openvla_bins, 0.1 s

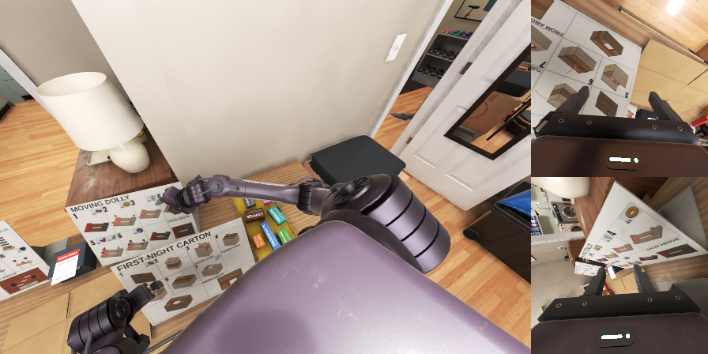R -377 110 672, -80 28 53, 58 57 58, 50. L -370 369 522, -25 42 87, -69 55 -46, 110. Base. Head -46 50. Camera 857, 0 -64 -77

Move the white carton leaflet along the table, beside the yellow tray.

130 134 125 139 113 108 116 128 128 128 128 128 128 255 128 128 128 128 128
